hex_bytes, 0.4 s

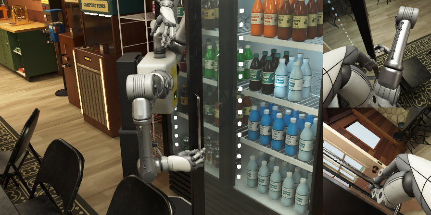R 120 725 1380, 73 -3 69, 69 0 -73, 0, tips 19 53 131, 27 63 137, 5 50 133, -12 54 130. L -37 307 1706, -48 87 5, -50 -32 81, 104, tips 9 10 133, 25 -112 135, 6 -113 135, -11 -113 131. Camera 1730, -2 35 94, 100 6 0

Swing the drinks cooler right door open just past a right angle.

8078017C57F77FA7F9E297D87328237E88867E87FA90581E7FD88B8107FE8007FF8008007FF000800800800800800800800800800800800800
